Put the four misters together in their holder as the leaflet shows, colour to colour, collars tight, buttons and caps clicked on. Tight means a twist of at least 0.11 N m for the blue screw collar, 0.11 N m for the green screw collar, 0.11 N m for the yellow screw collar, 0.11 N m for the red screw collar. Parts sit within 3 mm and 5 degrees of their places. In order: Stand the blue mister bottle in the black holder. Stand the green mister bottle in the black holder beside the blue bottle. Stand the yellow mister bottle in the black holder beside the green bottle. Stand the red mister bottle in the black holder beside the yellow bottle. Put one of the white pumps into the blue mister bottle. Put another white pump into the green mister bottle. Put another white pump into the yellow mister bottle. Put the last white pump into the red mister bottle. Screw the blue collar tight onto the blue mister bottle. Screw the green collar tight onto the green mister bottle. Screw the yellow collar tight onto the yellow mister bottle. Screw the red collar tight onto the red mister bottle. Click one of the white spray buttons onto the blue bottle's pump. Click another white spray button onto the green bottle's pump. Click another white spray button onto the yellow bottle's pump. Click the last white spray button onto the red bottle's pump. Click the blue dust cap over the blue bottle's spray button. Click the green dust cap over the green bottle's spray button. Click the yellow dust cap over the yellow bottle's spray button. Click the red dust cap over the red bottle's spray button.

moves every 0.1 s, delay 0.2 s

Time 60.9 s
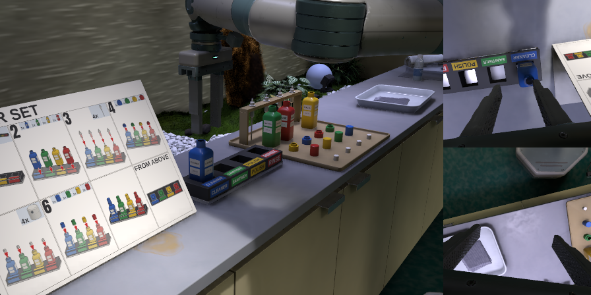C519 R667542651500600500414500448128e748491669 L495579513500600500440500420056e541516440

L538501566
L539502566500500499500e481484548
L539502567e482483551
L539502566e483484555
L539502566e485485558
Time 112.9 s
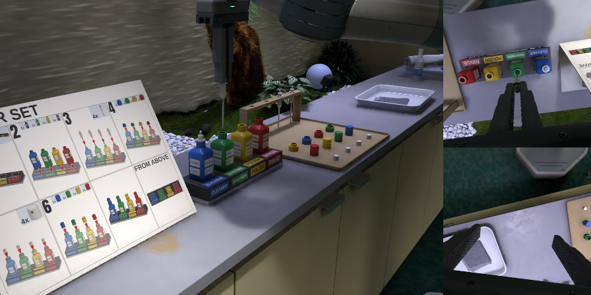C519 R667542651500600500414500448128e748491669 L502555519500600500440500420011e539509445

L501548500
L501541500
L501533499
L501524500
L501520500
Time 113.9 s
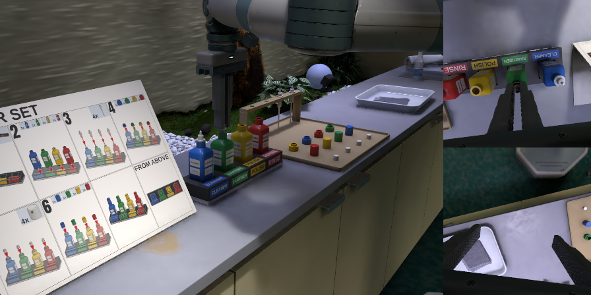C519 R667542651500600500414500448128e748491669 L502582519500600500440500420011e540515443

hold
L501500499500500500514
hold
hold
hold
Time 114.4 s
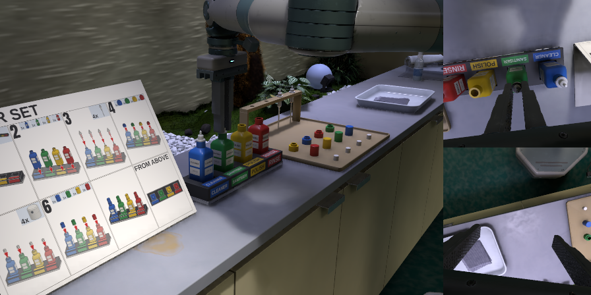C519 R667542651500600500414500448128e748491669 L502583519500600500440500420025e540516442

L501496500
L501486500
L502476502
L506469511
L511469523e492484518
L518478541e487480530
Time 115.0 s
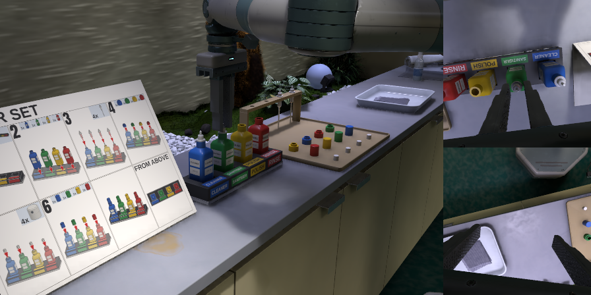C519 R667542651500600500414500448128e748491669 L502581519500600500440500420025e540515442

L524489555e484477540
L528497566
L530501570
L531503571
L532503571
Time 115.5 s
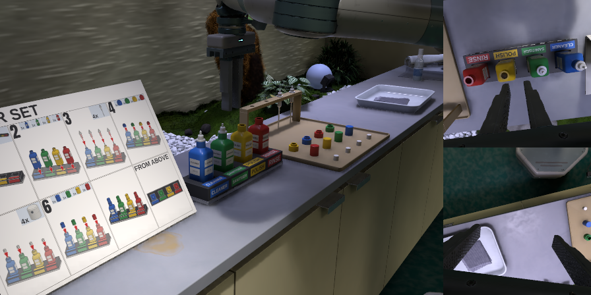C519 R667542651500600500414500448128e748491669 L508573535500600500440500420025e535508454

L531503571e488484567
L531503572501500500503e491485569
L531503572e495485570
L531503572
L531503571
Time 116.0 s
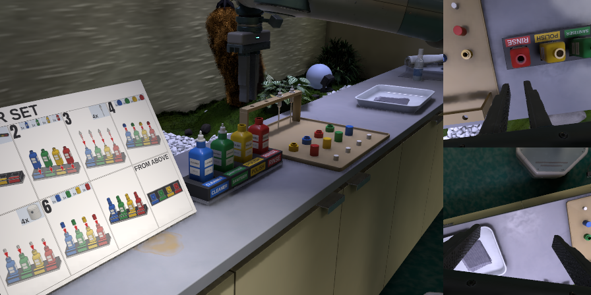C519 R667542651500600500414500448128e748491669 L521575565500600499440499420028e529500484

L531503571
L531503571
L531503571e512497574
L530503572e516498574
L530503572e520500574
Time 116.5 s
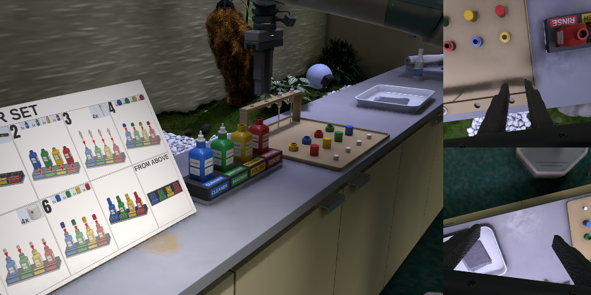C519 R667542652500600500414500448128e748491669 L533577594500600499440499420028e531498512

L530503571e524503574
L529503568
L526503557
L520502544
L512501527
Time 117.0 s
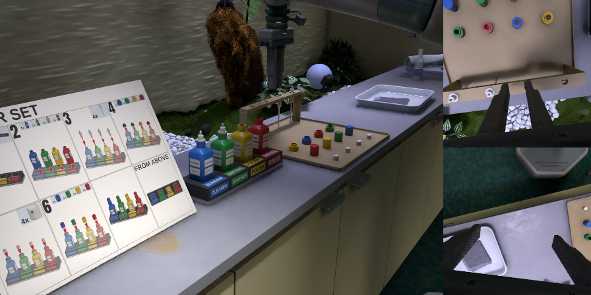C519 R667542652500600500414500448128e748491669 L543578619500600499440500420028e538498535

hold
hold
hold
hold
hold
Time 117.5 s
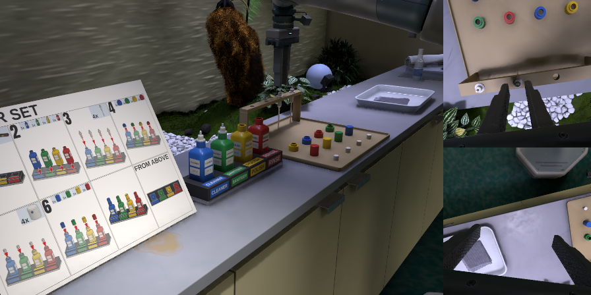C519 R667542652500600500414500448128e749491669 L548579631500600500440500420028e543499546

hold
hold
L499499498
hold
L499499498
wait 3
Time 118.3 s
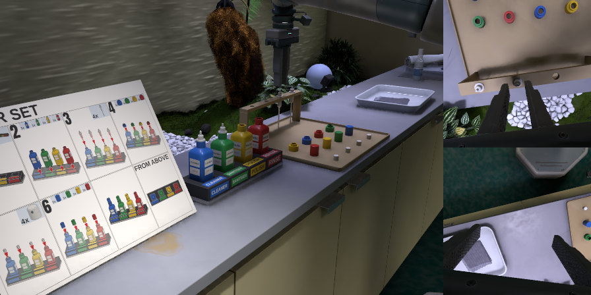C519 R667542652500600500414500448128e749491669 L548579631500600500440500420028e543499546

L500506498
L500513498500500500495
L500519498
L500520499
L501517499
L501512499
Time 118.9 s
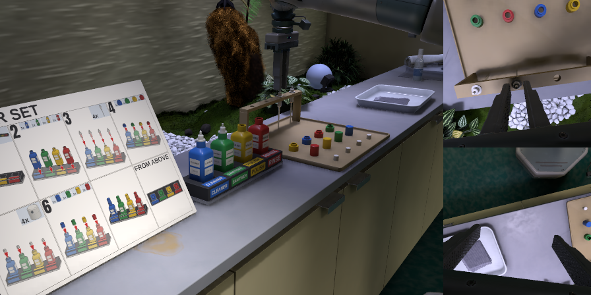C519 R667542652500600500414500448128e749491669 L548584631500600500440500420023e543502546

hold
hold
hold
L500500499500500500477
hold
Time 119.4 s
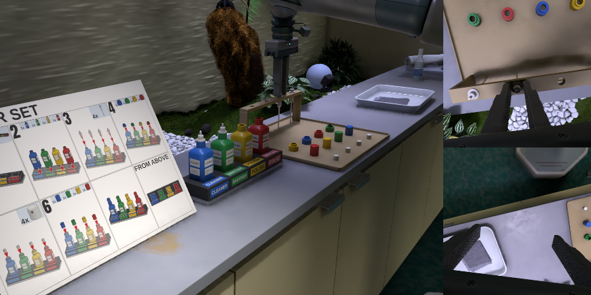C519 R667542652500600500414500448128e749491669 L548587631500600500440500420023e543504547

L500499499
hold
L500497499
L500488499
L500476499
L500458499
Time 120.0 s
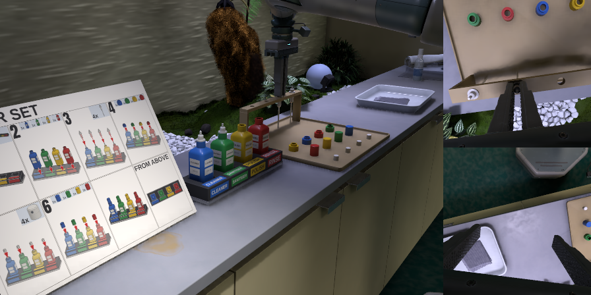C519 R667542652500600500414500448128e749491669 L548586631500600500440500420011e543504547

L500443498e506472499
L501432498e509465499
L500428498
L499432494
L497440488
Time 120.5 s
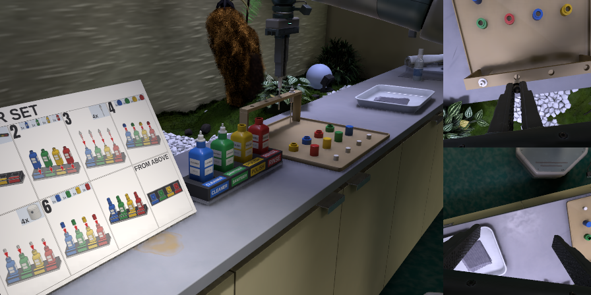C519 R667542652500600500414500448128e749491669 L548569631500600500440500420011e544496545

L491458472
L485476455
L480490441
L477498433e476499438
L477500430
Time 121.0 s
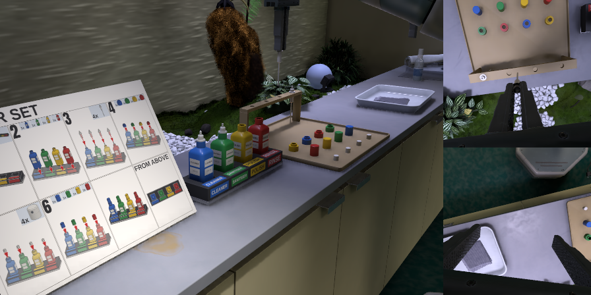C519 R667542652500600500414500448128e749491669 L545550622499600500440500420011e544485538

L477502429
L477502429
L476502429
L476502428e490511434
L476502429e493512434
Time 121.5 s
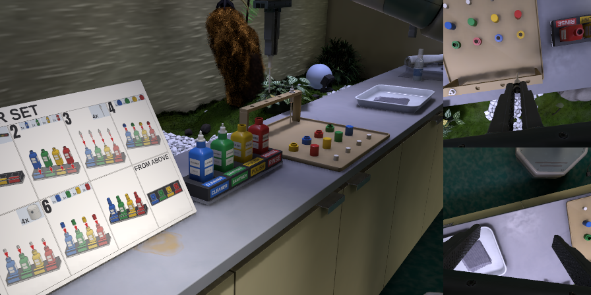C519 R667542652500600500414500448128e749491669 L535550595500600500440500420011e534486512

L477502429e496514435
L477503429e499516436
L477503429e502518437
L477503429e505519438
L477502429
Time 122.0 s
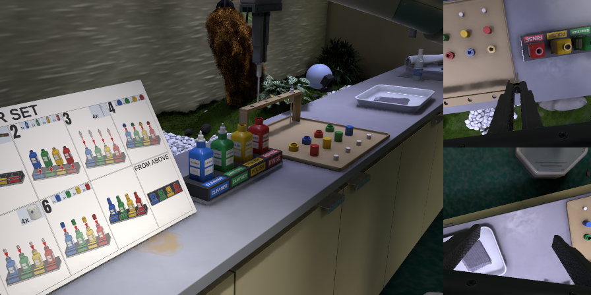C519 R667542652500600500414500448128e749491669 L525552568500600501440500420011e531491485

L477502431
L480502439
L484501449
L489500465
L494499479
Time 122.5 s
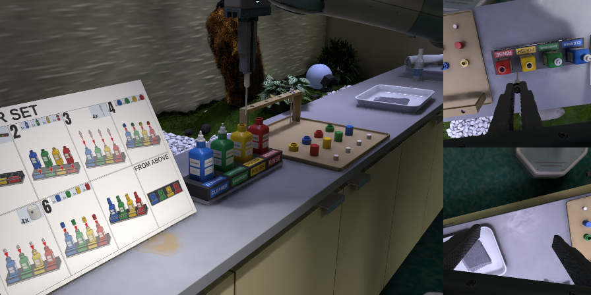C519 R667542651500600500414500448128e748491669 L516553541500600501440501420011e534500461

L497499490
hold
hold
L501499499
hold
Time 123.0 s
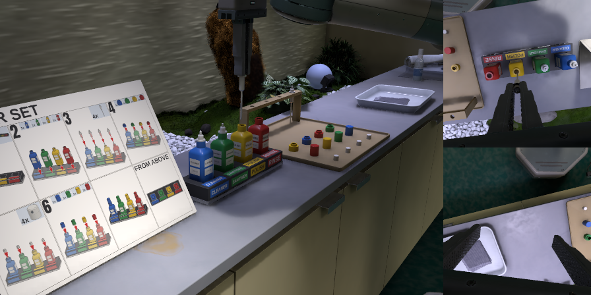C519 R667542652500600500414500448128e748491669 L513553534500600500440500420011e536503454

hold
hold
hold
L502498500
L503498500
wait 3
L501508501
